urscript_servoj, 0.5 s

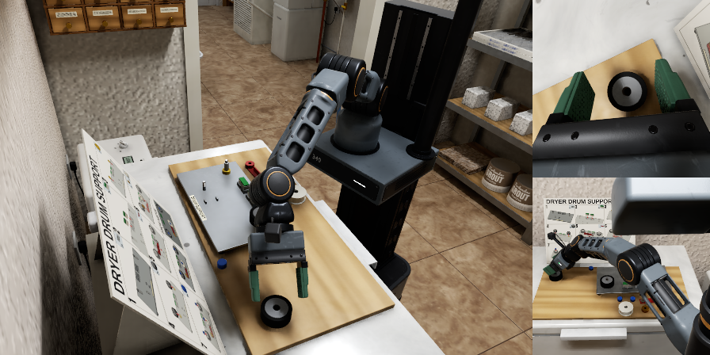R joints -20 56 59 56 34 104, 705 320 81, 43 64 -64, 83 -56 0, 72. Torso joints 458. Camera 1056 629 657, -57 -58 -58, -74 67 6
servoj([-0.3410, 0.9849, 1.0375, 0.9800, 0.5855, 1.8075])
rq_move(59)
set_torso([0.458])

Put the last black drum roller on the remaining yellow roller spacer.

servoj([-0.3394, 1.0513, 1.0441, 1.0780, 0.5490, 1.6908])
